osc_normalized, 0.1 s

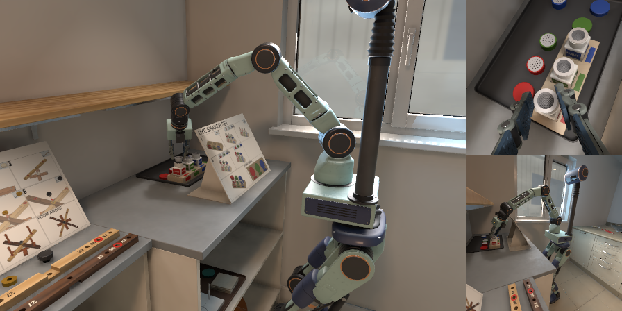R 666 -5 126, 35 -47 -81, -79 -61 0, 36. Base. Camera -112 1197 534, 38 -88 -28, -92 -40 1

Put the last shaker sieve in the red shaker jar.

[0.000, -0.005, -0.018, 0.000, 0.000, 0.000, 0.52, 0.000, 0.000, 0.000]
